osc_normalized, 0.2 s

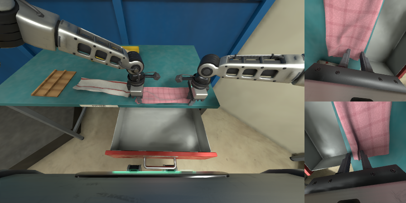R 414 -193 875, 2 0 -100, 100 -1 2, 30. L 429 63 876, 2 0 -100, -100 2 -2, 30. Base. Head 0 55. Camera 112 0 1298, 57 0 -82, 0 -100 0

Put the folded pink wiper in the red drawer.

[-0.152, 0.001, -0.002, 0.000, 0.000, 0.000, 0.46, -0.154, 0.000, 0.000, 0.000, 0.000, 0.000, 0.46, 0.000, 0.000, 0.000, 0.000, 0.000]
